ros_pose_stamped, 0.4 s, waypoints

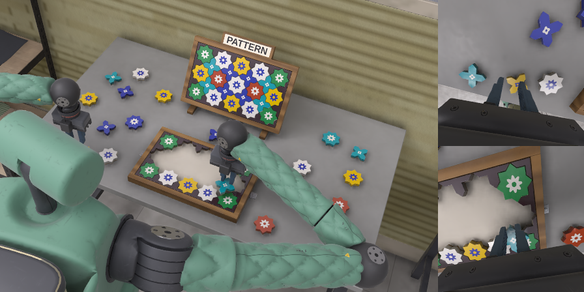R 537 -286 55, -1 0 -100, -13 -99 0, 18. L 543 233 59, 0 0 -100, -3 -100 0, 31. Base. Camera -446 -474 1384, 63 14 -76, 27 -96 4
right_pose: {position: {x: 0.5369, y: -0.2859, z: 0.0545}, orientation: {x: 0.998, y: -0.065, z: -0.003, w: 0.000}}
right_gripper: {position: 0.0177}
left_pose: {position: {x: 0.5431, y: 0.2327, z: 0.0594}, orientation: {x: 1.000, y: -0.017, z: 0.000, w: 0.002}}
left_gripper: {position: 0.0312}
base: {forward: 0.0000, left: 0.0000, turn_left: 0.000}

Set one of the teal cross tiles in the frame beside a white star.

right_pose: {position: {x: 0.5387, y: -0.2759, z: 0.0537}, orientation: {x: 0.998, y: -0.069, z: 0.001, w: 0.001}}
right_gripper: {position: 0.0092}
left_pose: {position: {x: 0.5459, y: 0.3158, z: 0.0491}, orientation: {x: 1.000, y: -0.008, z: 0.001, w: -0.002}}
